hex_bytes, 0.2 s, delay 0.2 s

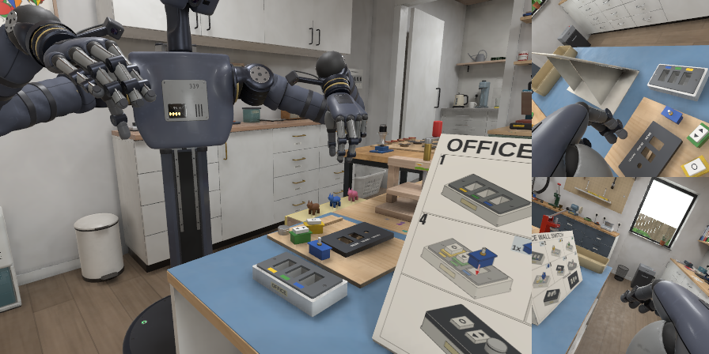R -173 14 428, 49 86 -13, 55 -42 -72, 96, tips 15 -12 123, 21 106 124, 4 106 125, -13 107 122, -28 104 102. L 161 117 725, 0 100 0, -16 0 99, 57, tips 15 -10 124, 24 -80 125, 6 -84 125, -10 -40 66, -21 -39 60. Base. Camera 315, 0 23 97, 100 2 0

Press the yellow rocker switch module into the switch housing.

8008008008008008000008008008008008008008008008008008008008008008008657FB8D1815813ABC8EF8017C780180080080080082E801800800800800800800800800800
